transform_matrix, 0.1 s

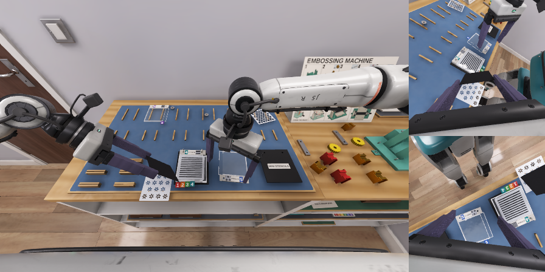R 359 -76 936, -11 2 -99, 58 82 -5, 125. L 347 167 986, 0 -63 -77, -77 -49 40, 99. Base. Head 0 50. Camera 147 0 1354, 64 0 -77, 0 -100 0
right matrix: -0.809 0.577 -0.110 0.359 0.579 0.815 0.016 -0.076 0.099 -0.051 -0.994 0.936; gripper: 0.125
left matrix: 0.634 -0.773 -0.004 0.347 -0.600 -0.489 -0.634 0.167 0.488 0.404 -0.774 0.986; gripper: 0.099
base: 0.000 0.000 0.000
head: -0.001 0.874

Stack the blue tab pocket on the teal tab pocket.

right matrix: -0.888 0.441 -0.130 0.354 0.443 0.896 0.014 -0.086 0.122 -0.045 -0.991 0.937
left gripper: 0.094
head: 0.002 0.873
